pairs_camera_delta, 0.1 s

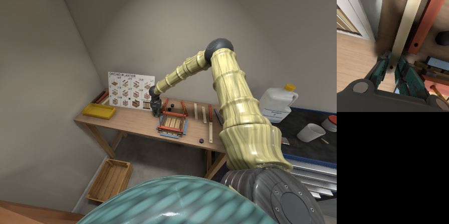R -97 14 1040, 0 70 72, 97 16 -16, 21. Base. Head -27 46. Camera 782, 0 -69 -72

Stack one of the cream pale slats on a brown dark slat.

position x=-1 y=-6 z=-9 rotation rx=+0.1 ry=+0.0 rz=+0.0 grip=-21 | base forward=+0 left=+0 turn_left=+0.0
